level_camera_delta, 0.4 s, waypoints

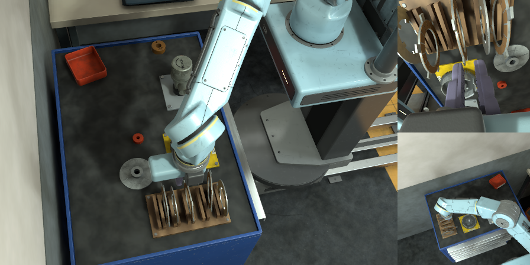R 38 830 395, -1 100 0, -97 0 -23, 13. Camera 935, 6 85 52, 100 -7 0

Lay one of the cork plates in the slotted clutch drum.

R499504500
